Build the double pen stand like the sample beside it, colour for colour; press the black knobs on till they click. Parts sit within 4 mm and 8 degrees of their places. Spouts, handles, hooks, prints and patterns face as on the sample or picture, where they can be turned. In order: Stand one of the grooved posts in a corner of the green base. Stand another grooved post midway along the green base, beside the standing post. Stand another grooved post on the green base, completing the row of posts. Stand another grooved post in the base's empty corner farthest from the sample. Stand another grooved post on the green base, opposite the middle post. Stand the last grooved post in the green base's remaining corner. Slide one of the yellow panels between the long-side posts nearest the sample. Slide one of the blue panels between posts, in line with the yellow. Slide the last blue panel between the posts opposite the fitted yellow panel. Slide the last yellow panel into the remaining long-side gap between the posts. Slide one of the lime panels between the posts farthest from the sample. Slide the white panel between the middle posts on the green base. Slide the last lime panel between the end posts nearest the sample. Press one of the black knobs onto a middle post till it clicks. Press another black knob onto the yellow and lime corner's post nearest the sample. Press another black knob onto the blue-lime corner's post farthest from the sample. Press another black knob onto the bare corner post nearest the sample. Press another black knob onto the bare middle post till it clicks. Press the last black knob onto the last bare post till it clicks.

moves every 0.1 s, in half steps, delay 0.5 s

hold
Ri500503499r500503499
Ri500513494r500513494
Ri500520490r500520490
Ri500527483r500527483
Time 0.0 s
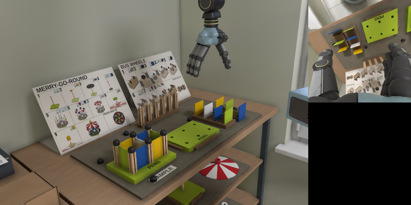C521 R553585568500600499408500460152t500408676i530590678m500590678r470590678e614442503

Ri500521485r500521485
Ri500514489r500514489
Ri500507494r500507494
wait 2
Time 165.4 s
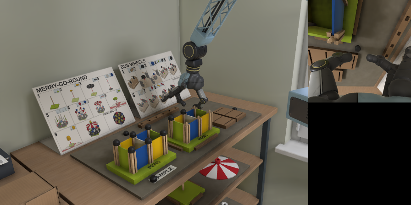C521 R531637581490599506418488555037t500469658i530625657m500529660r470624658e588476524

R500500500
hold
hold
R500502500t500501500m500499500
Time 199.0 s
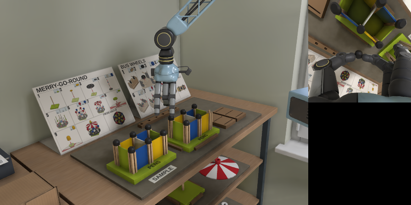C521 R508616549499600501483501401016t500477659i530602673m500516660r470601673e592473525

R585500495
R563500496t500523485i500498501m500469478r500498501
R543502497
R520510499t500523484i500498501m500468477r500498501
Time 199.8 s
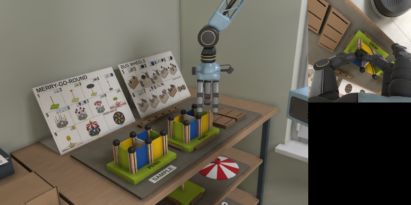C521 R548616547499600500483500401016t500477659i530597675m500516660r470597675e617457522

R500504500i500499501r500498501
hold
hold
R500500500
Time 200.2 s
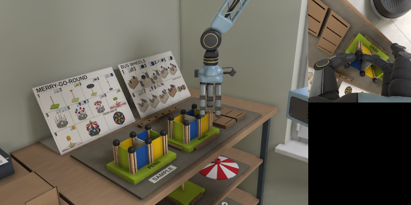C521 R550619547500600500483500401016t500477659i530596676m500516660r470596676e617458523

hold
hold
R498508500
R496514501
R498516500
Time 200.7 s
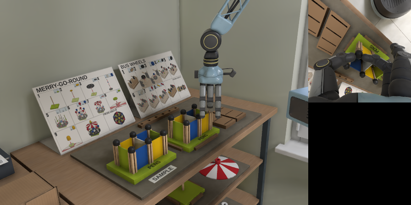C521 R550620547500600500483500401016t500477659i530595677m500516660r470595676e616459524

R498514500
R500512500
R500510500
hold
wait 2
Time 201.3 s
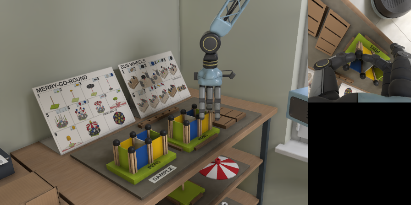C521 R549622547500600500483500401016t500477659i530595677m500516660r470595676e615460525

R500508500
R500516500
R502518500
R502520500
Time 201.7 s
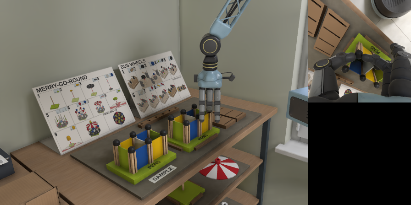C521 R549624547500600500483500401016t500477659i530595677m500516660r470595676e614461525

R502522500t500522486m500466476
hold
hold
R502512500t500512494m500481490
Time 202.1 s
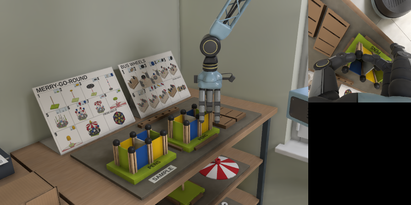C521 R549625547500600501483500401016t500478659i530595677m500517660r470595676e613462526

R502504500t500501500m500499500
R500502500t500499500
Rm500501500
Rt500498500
Rm500502501
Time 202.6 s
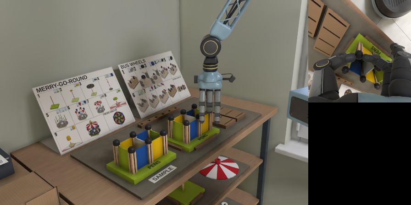C521 R549625547500600501483501401017t500477658i530595677m500517660r470595676e613462526

Rt500495500i500502499m500506501r500502499
R500494500t500498500i500505497m500505500r500506497
R500480500t500496500i500513493m500506500r500513493
R498456499t500494500i500517490m500507500r500517490
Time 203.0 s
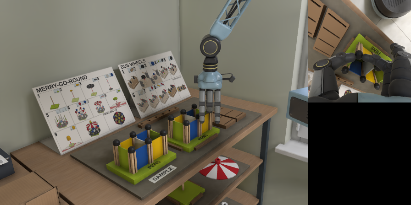C521 R549625547500600500483500401017t500477658i530595677m500517660r470595676e613462526

R488428495t500491500i500516490m500509500r500516490
R473410490t500489504i500515489m500511502r500514490
R460406488t500488509i500511491m500511507r500511492
R453412485t500490512i500508493m500512511r500508493
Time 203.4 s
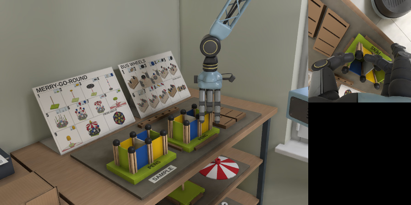C521 R549625547500600500483500401026t500473658i530598675m500522660r470598675e613462526

R455420485t500489514m500509513r500505496
R464436488t500494509m500506509
R480462493t500497504i500501499
R493486498
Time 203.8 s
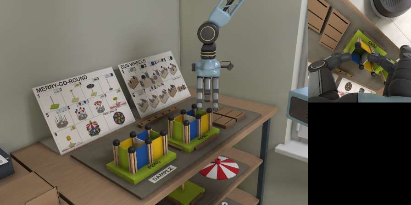C521 R546610546500600501483500401046t500464660i530618662m500533662r470617663e618455520

R498498500
hold
hold
hold
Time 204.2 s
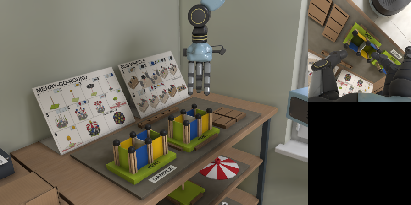C521 R537595543500600500484500401071t500452675i530624657m500545676r470624657e619449514

hold
hold
hold
hold
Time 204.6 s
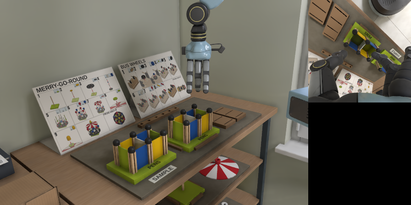C521 R537594543500600500484500401071t500452675i530624657m500545677r470624657e619448513

hold
hold
hold
hold
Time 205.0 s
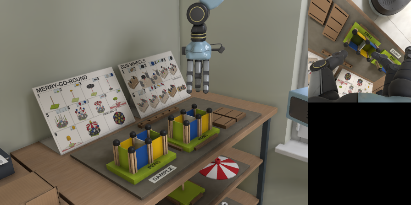C521 R537594543500600500483500401070t500452674i530624657m500545677r470624657e619448513

hold
hold
hold
hold
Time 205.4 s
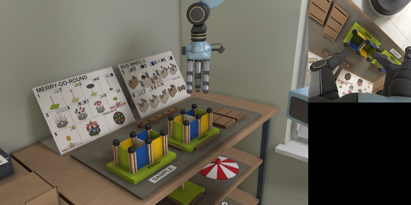C521 R537594543500600500484500401070t500452674i530624657m500545677r470624657e619448513

done
